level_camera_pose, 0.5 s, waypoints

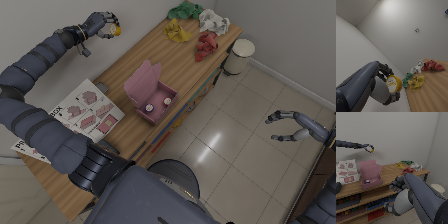R 349 550 140, -68 73 -2, -21 -17 96, 40, tips 15 19 124, 21 74 125, 4 75 126, -12 75 122, -27 77 110. L -274 534 622, 41 75 52, -61 65 -45, 47, tips 16 -16 124, 21 -76 125, 4 -78 125, -12 -72 121, -27 -74 109. Base. Camera 1749, -4 93 36, 100 4 0
R587637285432573498479483596040t500500500i500500500m500500500r500500500l500500500 L431633406541575552439565455047t500500500i500500500m500500500r500500500l500500500 B500500500

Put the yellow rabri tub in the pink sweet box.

R587637285432573498479483596041 L469626390553566554455575452032t501487498i500508499m500506499
